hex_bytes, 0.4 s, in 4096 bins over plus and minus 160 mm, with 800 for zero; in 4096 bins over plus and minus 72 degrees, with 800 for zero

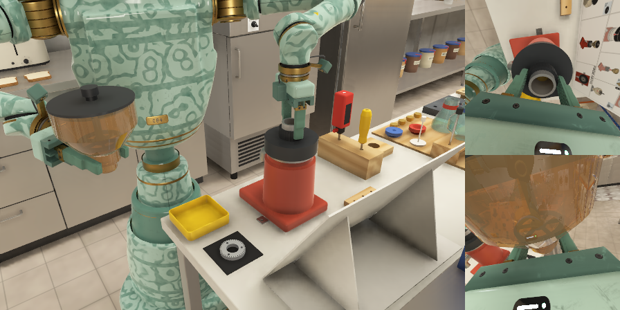R -219 294 530, 86 18 -48, -48 -1 -88, 52. L 129 361 772, 2 100 0, 26 -1 -96, 58. Base. Camera 1374, -2 49 87, 100 3 0

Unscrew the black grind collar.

8008008008008008009FA7FC7FF7FE80A8022D990A800800800
